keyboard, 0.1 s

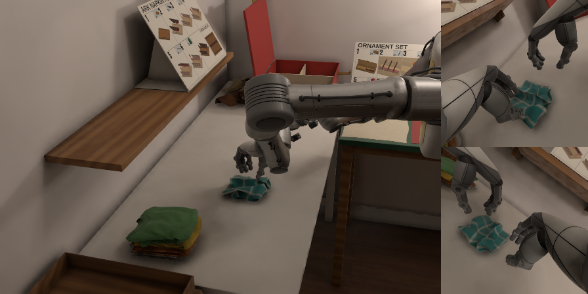R 145 793 1512, -20 98 -4, -97 -19 16, 35, tips 14 26 134, 25 76 136, 7 76 135, -11 76 131. L 76 788 1395, -3 99 17, 59 15 -79, 34, tips 14 -25 134, 25 -76 136, 6 -76 136, -11 -76 131. Base. Camera 888, -2 45 89, 100 4 0

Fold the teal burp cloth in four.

R> w6 l1 x1 L> a6 r1 w4 k1 e4
